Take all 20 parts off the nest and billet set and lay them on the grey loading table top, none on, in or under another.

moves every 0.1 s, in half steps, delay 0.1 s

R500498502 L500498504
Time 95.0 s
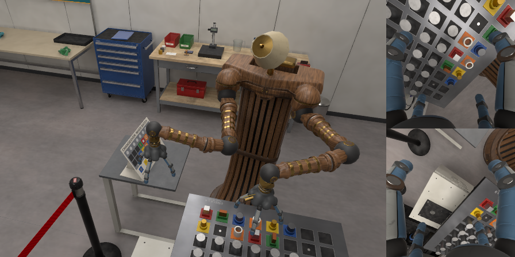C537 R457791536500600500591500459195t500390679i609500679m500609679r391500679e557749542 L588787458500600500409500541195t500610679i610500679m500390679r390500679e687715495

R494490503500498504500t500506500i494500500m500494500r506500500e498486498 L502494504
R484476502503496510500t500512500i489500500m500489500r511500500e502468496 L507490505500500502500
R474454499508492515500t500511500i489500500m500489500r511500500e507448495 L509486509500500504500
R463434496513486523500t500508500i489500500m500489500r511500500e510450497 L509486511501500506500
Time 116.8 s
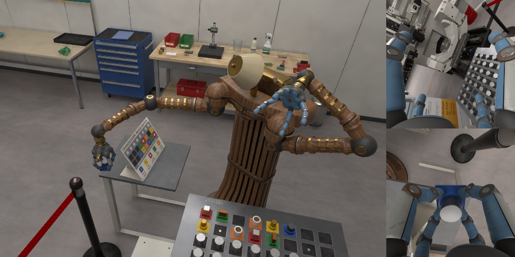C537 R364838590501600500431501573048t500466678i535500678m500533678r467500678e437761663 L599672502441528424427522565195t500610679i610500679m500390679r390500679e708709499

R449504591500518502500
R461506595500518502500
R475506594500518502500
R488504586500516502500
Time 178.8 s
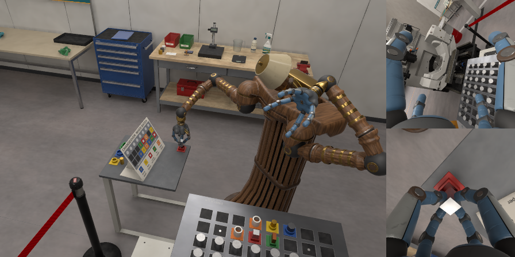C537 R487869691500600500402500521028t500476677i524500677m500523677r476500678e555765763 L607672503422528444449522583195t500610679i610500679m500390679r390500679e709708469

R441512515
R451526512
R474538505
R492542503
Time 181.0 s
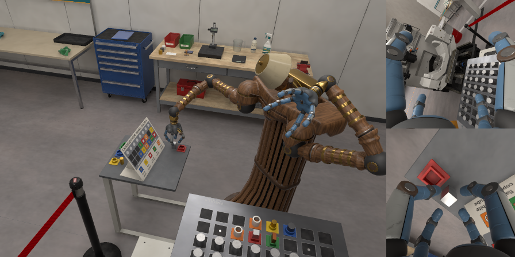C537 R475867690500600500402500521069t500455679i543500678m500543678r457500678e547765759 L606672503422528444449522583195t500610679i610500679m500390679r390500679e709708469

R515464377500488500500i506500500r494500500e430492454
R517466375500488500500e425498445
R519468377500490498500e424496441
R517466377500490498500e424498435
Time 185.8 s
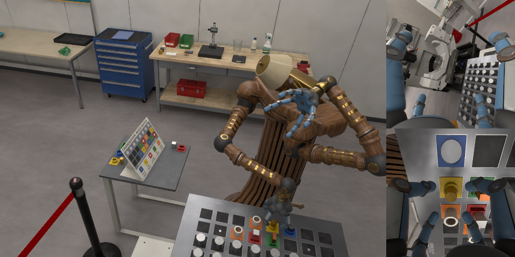C537 R627840489500600501416500446090t500445679i555500679m500555679r445500679e552761560 L607672503422528444449522583195t500610679i610500679m500390679r390500679e709708469

hold
hold
hold
R502520502t500505500i494500500m500494500r506500500
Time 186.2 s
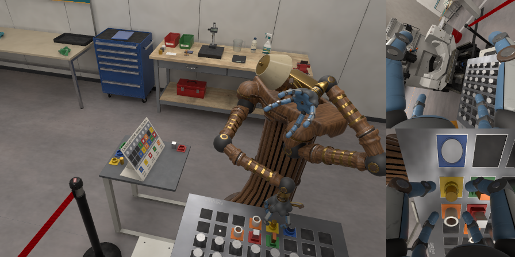C537 R627840489500600500416500446090t500445679i555500679m500555679r445500679e552761560 L607672503422528444449522583195t500610679i610500679m500390679r390500679e709707469

R502540502t500511500i489500500m500488500r512500500
R502552502t500512500i488500500m500488500r512500500
R500554500t500512500i488500500m500487500r513500500
R500546502t500512500i488500500m500487500r513500500
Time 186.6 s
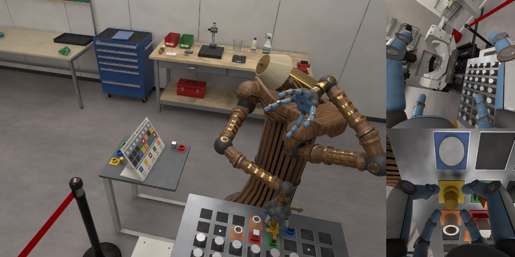C537 R628849489499600501416500446067t500457679i544500679m500544679r456500679e553765560 L607672503422528444449522583195t500610679i610500679m500390679r390500679e709708469

R502530504t500512500i488500500m500487500r513500500
R502516504t500512500i487500500m500487500r513500500
Rt500512500i487500500m500488500r512500500
Rt500502499i495500498m500495498r505500498
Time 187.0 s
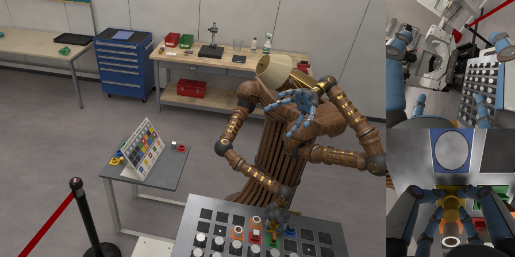C537 R628856489500600501416500446039t500471679i531500680m500530680r471500680e554769560 L607672503422528444449522583195t500610679i610500679m500390679r390500679e709707469

Rt500509494i486500491m500484490r514500491
R500498504t500516489i476500484m500474483r524500484
R500482504t500513493i481500490m500480489r518500490
R500464502t500515492i478500489m501478488r521500489
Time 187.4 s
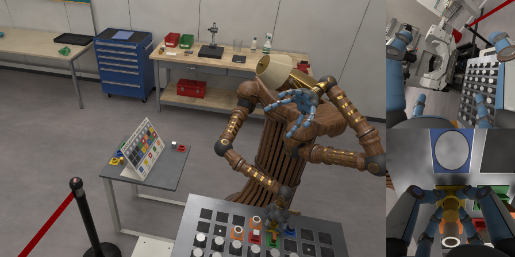C537 R628856489500600501416500446036t500472678i529500678m500528678r473500678e553769560 L607673502422528444449522583195t500610679i610500679m500390679r390500679e709708469

R500438502t500517491i475500487m501475486r524500487
R495418507t500519490i472500485m501472484r526500485
R468412522
R438424540e436468536
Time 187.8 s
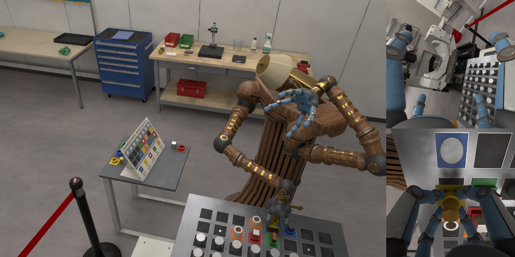C537 R627842490500600500416500446036t500472678i529500678m500528678r473500678e552762560 L607672502422528444449522583195t500610679i610500679m500390679r390500679e709707469

R414448553
R397472561
R391488564
R393496565
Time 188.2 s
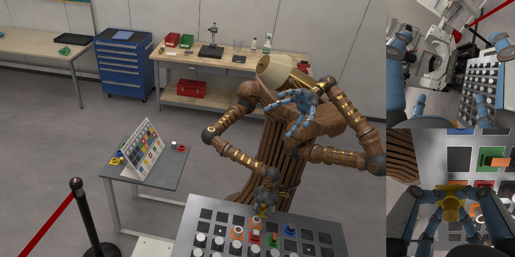C537 R604832503500600499416499446036t500472678i529500678m500528678r473500678e529756576 L606672503422528445449522583195t500610679i610500679m500390679r390500679e709707469

R395498565
R393498565
R391498566
R391500566
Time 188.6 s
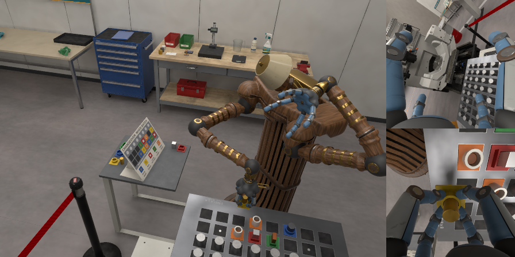C537 R583832515500600500416500446036t500472678i529500678m500528678r473500678e515756589 L607672503422528445449522583195t500610679i610500679m500390679r390500679e709708469

R393498565
R393498565
R393498565e452508599
R393498565e458510600
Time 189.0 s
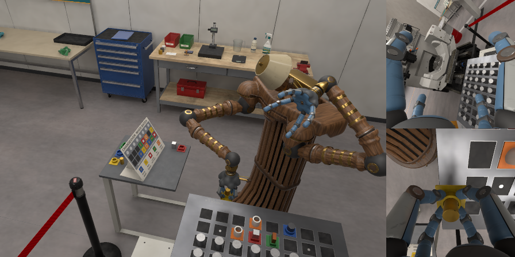C537 R559833528500600500416500446036t500472678i529500678m500528678r473500678e501755611 L607672503422528445449522583195t500610679i610500679m500390679r390500679e709708469

R395498565e464500601
R395498567e472494598
R396498569
R398500571
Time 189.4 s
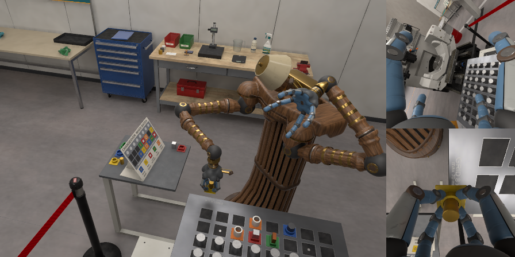C537 R536833543500600500416500446036t500472678i529500678m500528678r473500678e493756634 L607673503422528445449522583195t500610679i610500679m500390679r390500679e709709469

R400502575
R405504580
R409506584
R414508589
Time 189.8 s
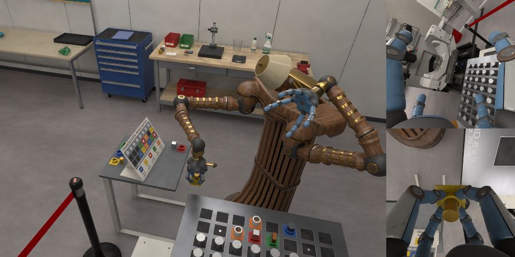C537 R514835559500600500416500446036t500472678i529500678m500528678r473500678e490755657 L607672503422528445449522583195t500610679i610500679m500390679r390500679e709709469

R421512594
R427514599
R438518606
R449522611e523520606
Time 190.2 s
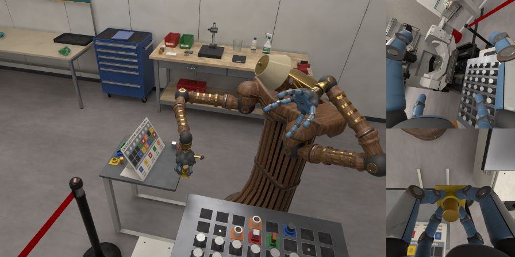C537 R496838580500600500416500446036t500472678i529500678m500528678r473500678e491756680 L607672503422528445449522583195t500610679i610500679m500390679r390500679e709709469

R464526615e531522607
R476530618e539514608
R488532618e545510603
R496532619e551506601
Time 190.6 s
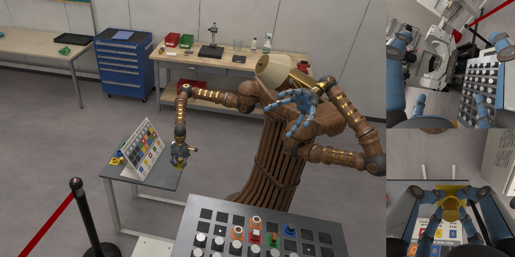C537 R488845605500600500416500446036t500472678i529500678m500528678r473500678e498760705 L606672503422528445449522583195t500610679i610500679m500390679r390500679e709709469

R498534619t500520489i472500484m501472484r525500486
R498534619
R498532619
R498534619
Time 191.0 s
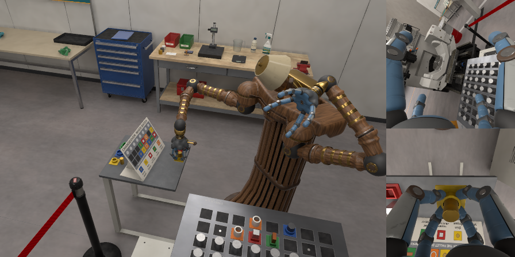C537 R488853631499600500416500446036t500472678i529500678m500528678r473500678e511762727 L606672503422528444449522583195t500610679i610500679m500390679r390500679e709709469

R500534619
R500534615e577512573
R499540605
R499550589
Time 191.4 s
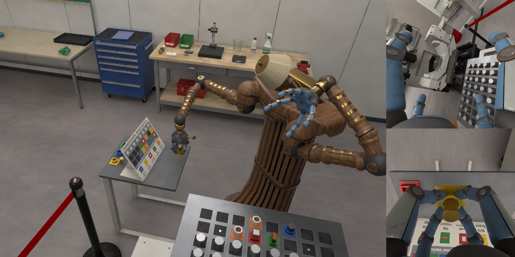C537 R487862657500600500416500446036t500472678i529500678m500528678r473500678e528763746 L606672503422528444449522583195t500610679i610500679m500390679r390500679e709709469

R501560558
R501564528
R501562510
R500552502e500536496
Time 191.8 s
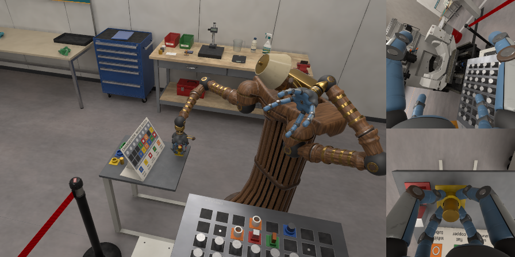C537 R487876668500600500416500446036t500472678i529500678m500528678r473500678e537769752 L606672503422528444449522583195t500610679i610500679m500390679r390500679e709708469

R502538498e499536494
R504526500e497522494
R504512500
hold
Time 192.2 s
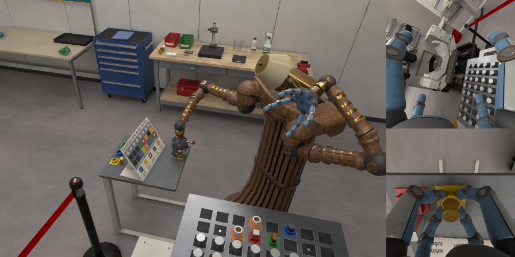C537 R487885668500600500416500446036t500472678i529500678m500528678r473500678e536776751 L606672503422528444449522583195t500610679i610500679m500390679r390500679e709709469

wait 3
R502496498
R502494498
hold
hold
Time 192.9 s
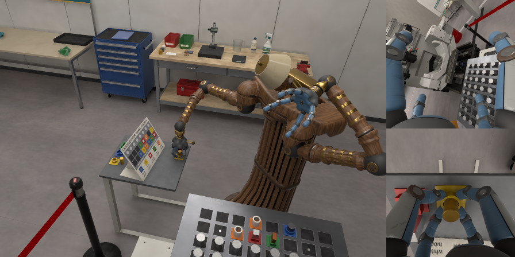C537 R487885668500600500416500446036t500472678i529500678m500528678r473500678e536776751 L606672503422528444449522583195t500610679i610500679m500390679r390500679e709709469

hold
R502500500t500510495i485500493m501485493r513500494
Rt500499500i499500500m500499500r501500500
Ri501500500m500501500r499500500
R502496500t500499500i501500500m500501500r499500500
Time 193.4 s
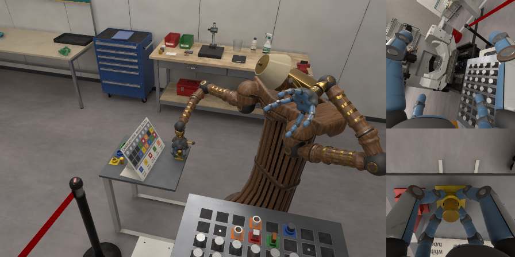C537 R486885668500600500416500446038t500471678i530500678m500528679r472500678e536776751 L606672503422528444449522583195t500610679i610500679m500390679r390500679e709709469

R502494500t500499499i501500499m500501499r499500499
R502492500t500498499i502500499m500502499r498500499
R502484500
R502474500t500499500
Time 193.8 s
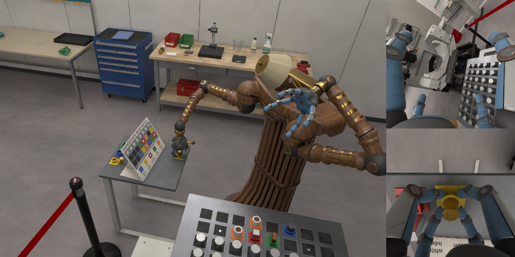C537 R486884668500600500416500446042t500469678i532500678m500531678r470500678e536776751 L606672503422528444449522583195t500610679i610500679m500390679r390500679e709709469

R502466500t500499501i500500501m500502501r497500501
R502468502t500499501i500500501
R502480502t500499501i501500501m500502501
R502492500
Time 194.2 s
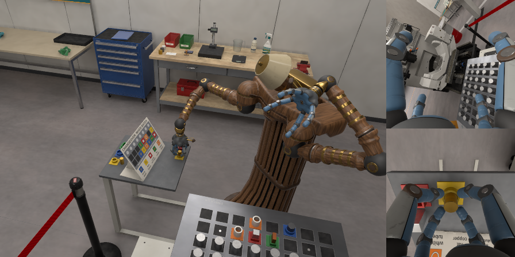C537 R487878668500600500416500446046t500467678i533500679m500533679r468500678e536771751 L606672503422528444449522583195t500610679i610500679m500390679r390500679e709709469

Rt500499500m500501500r499500500
hold
Rt500503500i497500500m500497500r502500500
R502500500t500509500i491500500m500491500r508500500
Rt500511500i488500500m500488500r511500500
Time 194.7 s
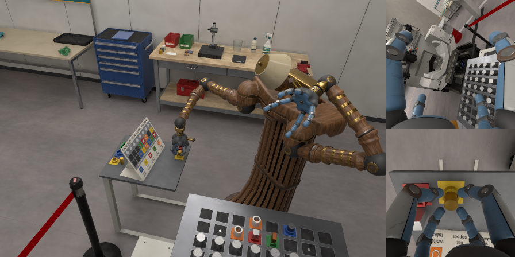C537 R487877668500600500416500446047t500467679i533500679m500533679r467500679e536771752 L606672503422528444449522583195t500610679i610500679m500390679r390500679e709709469

Rt500512500i487500500m500487500r512500500
R502496500t500508500r509500500
R502498500t500504497i491500495m500492495r507500496
Rt500512491i480500486m500480486r517500488
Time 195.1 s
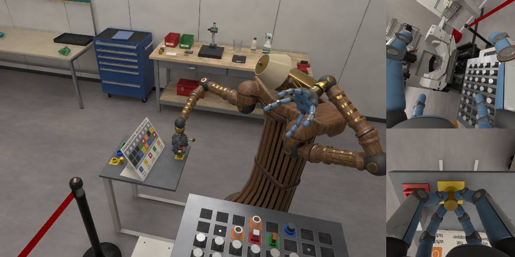C537 R487877668500600500416500446026t500478680i524500681m500523681r478500680e536771752 L606672503422528444449522583195t500610679i610500679m500390679r390500679e709709469

Rt500513490i479500485m501479485r518500487
R502492500t500512493i480500488m501481489r517501490
R502476500
R500462500
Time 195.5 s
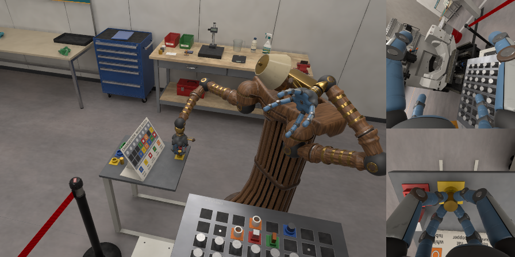C537 R487878668500600500416500446024t500478677i522500678m499522678r479499677e536771752 L606672503422528444449522583195t500610679i610500679m500390679r390500679e709709469

R490452503e500478502
R477448507t500514492i478500487m502478487r519501489
R459466509t500516491i475500485m502476485r522501487
R443488513t500518489i472500483m502473483r525501485
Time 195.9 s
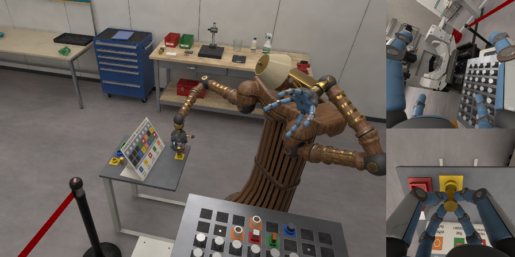C537 R484868668500600500416500446024t500478677i522500678m499522678r479499677e537766752 L607672503422528444449522583195t500610679i610500679m500390679r390500679e709709469

R443512513
R453526510r524501485
R474538505
R494542503
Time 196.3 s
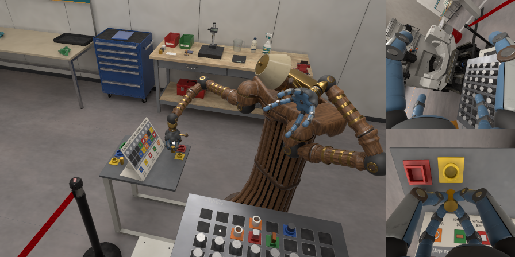C537 R472871671500600500416501446024t500478677i522500678m499522678r479500677e532767749 L606672503422528444449522583195t500610679i610500679m500390679r390500679e709709469

R504536502
R504524500
R504512498
Re502512500
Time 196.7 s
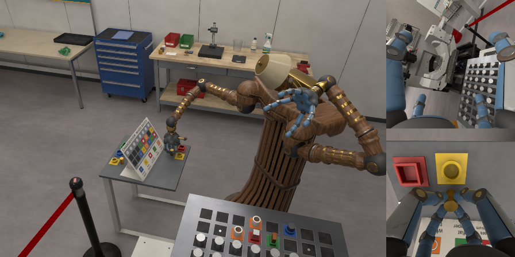C537 R471879671500600500416500446024t500478677i522500678m499522678r479500677e531771747 L606672503422528444449522583195t500610679i610500679m500390679r390500679e709709469

R502496500
hold
hold
hold
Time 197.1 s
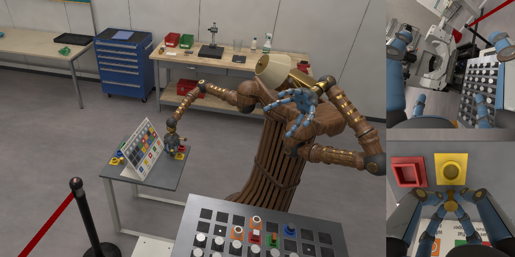C537 R471880671500600500416500446023t500479677i522500678m499522678r479500677e532773748 L606672503422528444449522583195t500610679i610500679m500390679r390500679e709709469

R502498500t500509495i485500492m502486492r512500493
R502500500t500501500i499500500m500499500r501500500
R502498500t500499500i501500500m500501500r499500500
Rt500499500i501500500m500501500r499500500
R502498500t500498499i502500499m500501499r499500499
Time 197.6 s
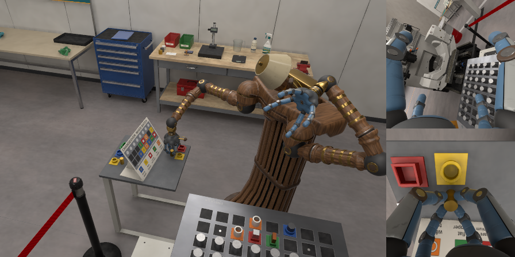C537 R471879671500600500416500446028t500476678i524500679m499524678r477500678e532773748 L607672503422528444449522583195t500610679i610500679m500390679r390500679e709709469

R502492500t500498499i502500499m500502499r498500499
R502476500t500490500i510500500m500511500r490500500
R504460498t500485502i515500501m500516501r484500502
R506440483t500481502i518500501m501519501r480500502
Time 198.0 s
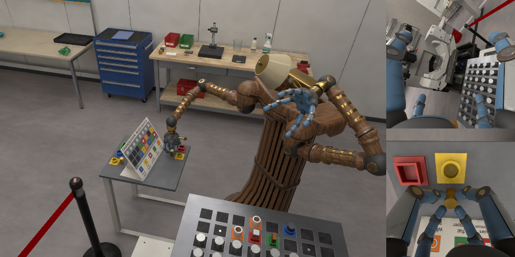C537 R471876671499600500416500446040t500470677i530500678m499530678r471500677e532771748 L606672503422528444449522583195t500610679i610500679m500390679r390500679e709709469

R509426461t500481501i519500501m501519501r480500501
R513430428t500482500i518500500m500518500r481500500
R520446399500500498500t500489500e448484456
R522458384m500507500e439492443
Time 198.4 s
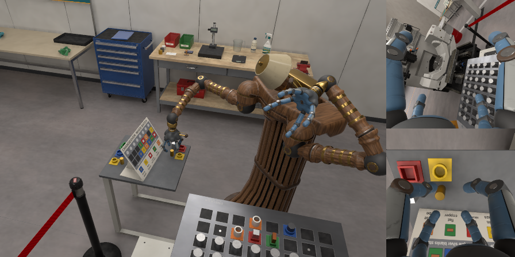C537 R473862660499600500416500446087t500446679i552500679m500552679r447500679e528763745 L607672503422528444449522583195t500610679i610500679m500390679r390500679e709709469

R522462382e435496433
R522462382
R524462384
R524462384
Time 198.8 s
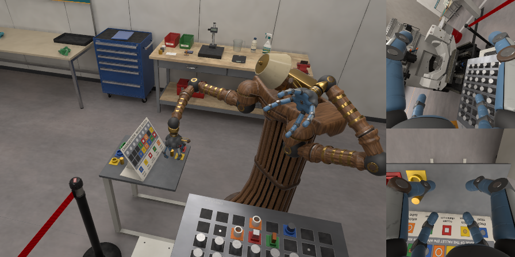C537 R478854634500600501415500447094t500443679i556500679m500556679r443500679e514761731 L606672503422528444449522583195t500610679i610500679m500390679r390500679e709708468

R522462384
R522462382498500500500
R522464384e450498403
R526464386
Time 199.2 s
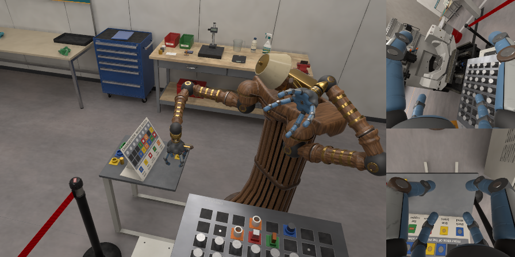C537 R482846608500600501415500447094t500443679i556500679m500557679r443500679e501758711 L606672503422528444449522583195t500610679i610500679m500390679r390500679e709708469

R533466387
R541470388
R547476390
R553478391
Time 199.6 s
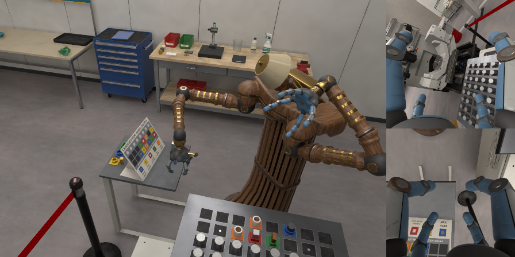C537 R490839583500600501415500447094t500443679i556500679m500557679r443500679e493756689 L607672503422528444449522583195t500610679i610500679m500390679r390500679e709708469

R558480394
R564482398
R566484399
R571488401e503506391
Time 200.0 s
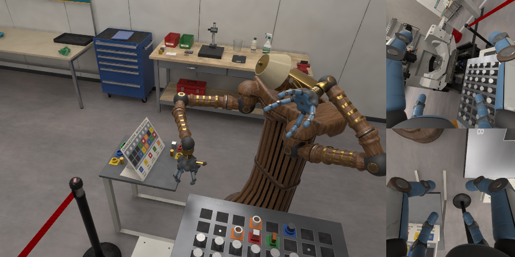C537 R503835559500600501415500447094t500443679i556500679m500557679r443500679e490754664 L607672503422528444449522583195t500610679i610500679m500390679r390500679e709708469

R573490403e509510390
R577490406
R579492408
R582496409
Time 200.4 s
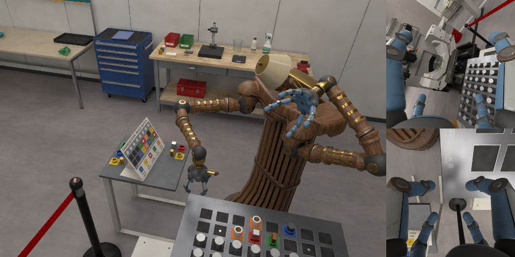C537 R519833537500600501415500447094t500443679i556500679m500557679r443500679e491755640 L607672502422528444449522583195t500610679i610500679m500390679r390500679e709708469

R582496411
R584496413
R584496413
R584496413
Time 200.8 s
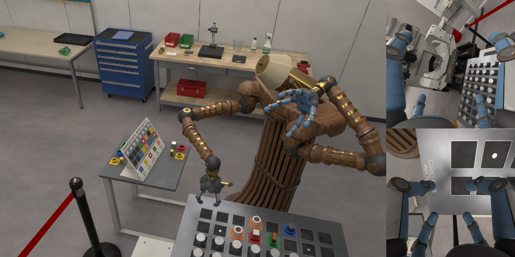C537 R538833517500600501415501447094t500443679i556500679m500557679r443500679e499755616 L607672502422528444449522583195t500610679i610500679m500390679r390500679e709708469

R584498413
R584498411
R584498413
R581502418
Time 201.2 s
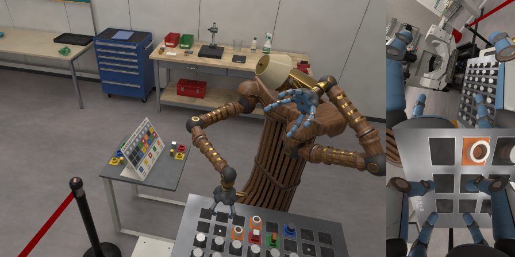C537 R556832497500600501415501447094t500443679i556500679m500557679r443500679e512755594 L607672502422528444449522583195t500610679i610500679m500390679r390500679e709708469

R575508422
R563516436
R549522452
R529526470
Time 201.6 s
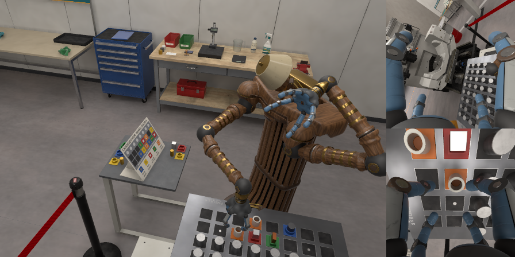C537 R572835480500600501415501447094t500443679i556500679m500557679r443500679e528757576 L607672502422528444449522583195t500610679i610500679m500390679r390500679e709708469

R512526486
R504516498
hold
R500500502
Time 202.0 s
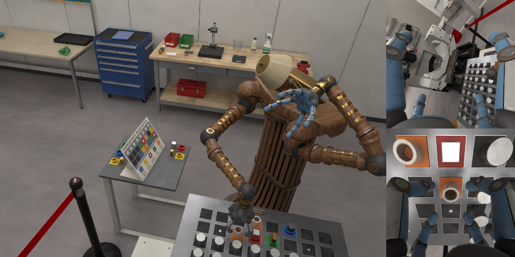C537 R575840477500600500415500447094t500443679i556500679m500557679r443500679e533760572 L607672503422528444449522583195t500610679i610500679m500390679r390500679e709707469

hold
R500502502t500503500i498500500m500497500r502500500
R502514504t500509500i492500500m500492500r508500500
R502530504t500512500i488500500m500488500r511500500
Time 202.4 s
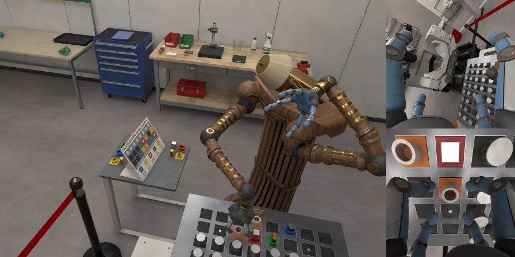C537 R575841477500600500415500447087t500447679i554500679m500554679r445500679e533761572 L607672503422528444449522583195t500610679i610500679m500390679r390500679e709708469

R502540502t500512500i488500500m500488500r511500500
R500542502t500512500i488500500m500488500r511500500
R502534502t500512500i488500500m500488500r511500500
R502524504t500512500i488500500m500488500r512500500
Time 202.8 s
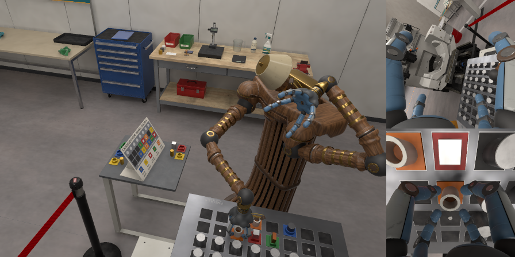C537 R575850477500600500415500447060t500461679i541500679m500541679r458500679e533764572 L607672502422528444449522583195t500610679i610500679m500390679r390500679e709708469

R500510504t500513500i488500500m500488500r512500500
Rt500506500i488500500m500489500r512500500
R500498502t500500499i495500500m500499500r505500500
Rt500507497i494500497m500492496r505500497
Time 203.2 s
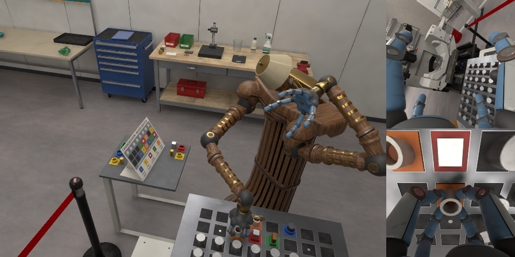C537 R575852477500600500415500447041t500471680i530499680m500531681r469499680e534766572 L607672503422528444449522583195t500610679i610500679m500390679r390500679e709708469

R500498502t500515494i484501491m500482491r515501492
R500484502t500521490i474501485m500472485r525501486
R500466504t500523487i470500482m500468481r529500483
R497440506e495480505
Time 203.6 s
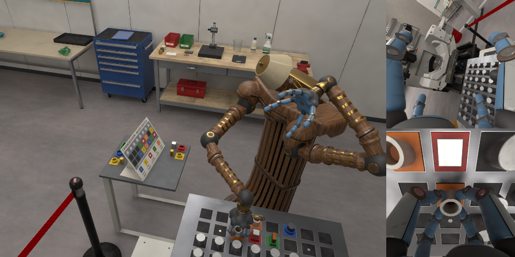C537 R575850477500600500416500447038t500473679i528500679m500530679r470500678e534766572 L607673502422528444449522583195t500610679i610500679m500390679r390500679e709708469

R488422516t500522488r529500484e487470508
R463428543500508500500m501468482
R438444572500516500500
R420462588500520500500
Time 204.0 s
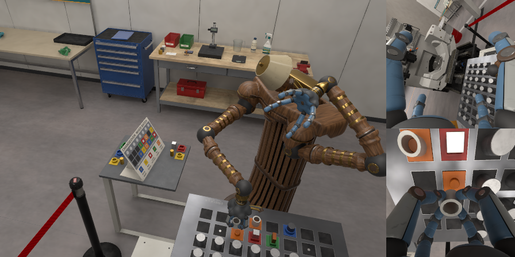C537 R569836483500600499413499450038t500473679i528500678m500530679r470500678e528759576 L607673502422528444449522583195t500610679i610500679m500390679r390500679e709708469

R415484597502524500500
R415496597502526498500
R415498595502526498500
R415500595504526500500
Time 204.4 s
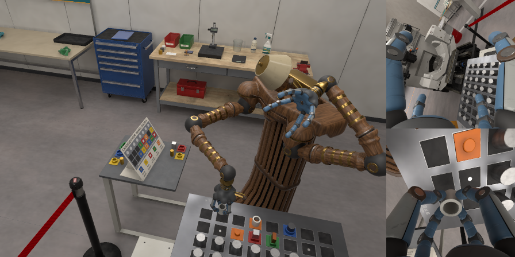C537 R550833503500600499406499466038t500473679i528500678m500530679r470500678e510755596 L606672503422528445449522583195t500610679i610500679m500390679r390500679e709708469

R415500597504526500500
R415500597502526500500
R413502597502526500500
R415502599502524500500e464508605
